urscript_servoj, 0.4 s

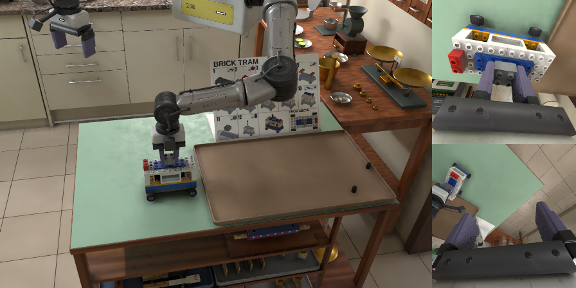R joints 99 28 -88 82 97 -98 54, 593 -140 437, 0 0 -100, 0 -100 0, 94. L joints 69 29 -89 84 72 -79 -84, 560 140 137, 0 1 -100, -64 77 0, 30. Torso joints 469. Base. Camera 1385 711 958, -71 -36 -61, -47 88 4
servoj([1.7335, 0.4909, -1.5353, 1.4296, 1.6973, -1.7018, 0.9498]) # right
rq_move(0) # right
servoj([1.1960, 0.5027, -1.5520, 1.4648, 1.2498, -1.3815, -1.4599]) # left
rq_move(173) # left
set_torso([0.469])
set_base([0.000, 0.000, 0.0000])

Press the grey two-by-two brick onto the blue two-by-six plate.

servoj([1.1913, 0.5006, -1.5533, 1.4587, 1.2464, -1.3763, -1.4624]) # left
rq_move(255) # left
set_base([0.000, 0.000, 0.0001])
